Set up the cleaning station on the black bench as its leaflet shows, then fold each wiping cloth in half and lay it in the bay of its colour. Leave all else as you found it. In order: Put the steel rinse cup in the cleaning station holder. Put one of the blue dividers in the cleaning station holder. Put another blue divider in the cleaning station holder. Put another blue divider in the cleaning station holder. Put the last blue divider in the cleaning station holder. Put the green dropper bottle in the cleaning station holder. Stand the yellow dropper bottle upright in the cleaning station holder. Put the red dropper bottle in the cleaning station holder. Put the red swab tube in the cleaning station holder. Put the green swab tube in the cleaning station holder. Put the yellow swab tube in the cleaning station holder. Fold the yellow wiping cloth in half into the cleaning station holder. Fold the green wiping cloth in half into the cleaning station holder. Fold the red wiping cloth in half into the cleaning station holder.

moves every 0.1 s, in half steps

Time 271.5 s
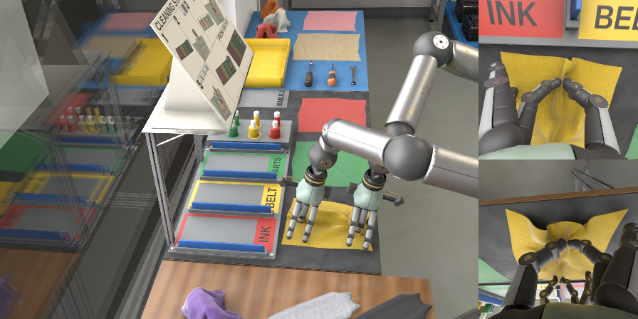C536 R568772544477597505485502401000t500505640i523597634m500522643r477597634e622664592 L528769550475597505520500598000t500516646i523413641m500498647r477422645e581675486

R502502501t500504500i500494505m500494500r500494505 Lt500489496m500514493
R502502501t500500501i500494505m500499501r500493505
Ri500493505m500497500r500493505
Rt500502499i500496503m500494499
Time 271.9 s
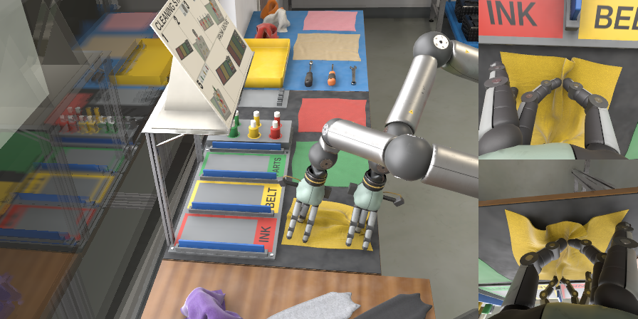C536 R568772544476597505485502401001t500505641i523590639m500523644r477590639e622664592 L528769550475597505520500598000t500516646i523413641m500498647r477422645e581675486

Rt500504498m500491498r500496503
Rt500506497m500488497r500498501
Rt500505497
R502498501t500496500i500503497m500490498r500504497
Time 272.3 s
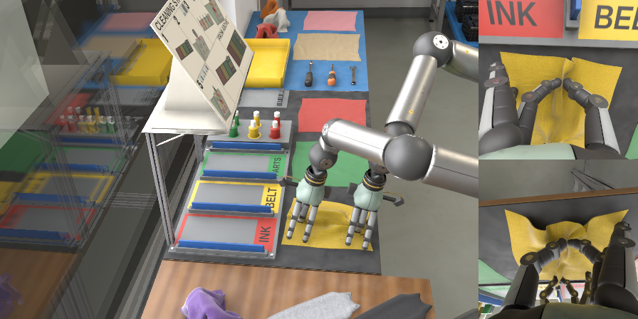C536 R568772544476597505485501401000t500505641i523590639m500523644r477584643e622665592 L528769550475597505520500598000t500516646i523413641m500498647r477422645e581675486

R502494501t500482503i500508494m500494501r500510493
R502494501t500476504m500496502r500517487
R501494496t500477503
R502494494496500501500t500487501i500504496
